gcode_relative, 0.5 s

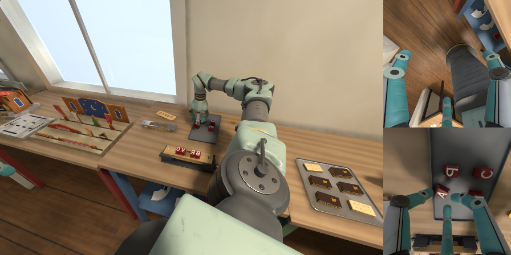R 332 -683 57, 0 0 -100, -97 25 0, 33, tips 0 -39 147, 15 8 147, -14 9 146. L 451 29 318, 0 0 -100, 0 -100 0, 142, tips 0 82 147, 71 -41 147, -71 -41 147. Base. Head -62 39. Camera 65 -79 554, 36 -68 -64, -89 -47 0

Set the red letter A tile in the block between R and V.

T1 G91 G1 X-0.8 Y0.0 Z-16.5 A0.0 B0.0 C0.0 S33.3
